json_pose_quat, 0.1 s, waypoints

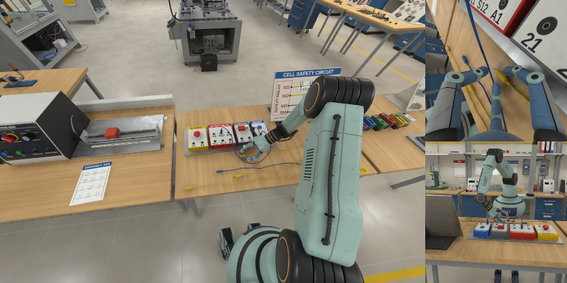R 425 -30 30, -4 74 -68, 5 -67 -74, 33, tips 0 -25 147, 21 12 146, -21 12 147. Base. Camera 45 200 715, 58 -8 -81, -14 -99 0
{"arm": {"position": [0.425, -0.030, 0.030], "rotation": [0.403, -0.915, -0.029, 0.010], "gripper": 0.033, "thumb": [0.000, -0.025, 0.147], "index": [0.021, 0.012, 0.146], "middle": [-0.021, 0.012, 0.147]}, "base": [0.000, 0.000, 0.000]}

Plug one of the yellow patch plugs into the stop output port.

{"arm": {"position": [0.428, -0.036, 0.050], "rotation": [0.403, -0.915, -0.023, 0.007], "gripper": 0.046, "thumb": [0.000, -0.030, 0.147], "index": [0.026, 0.015, 0.146], "middle": [-0.026, 0.015, 0.147]}, "base": [0.000, 0.000, 0.001]}
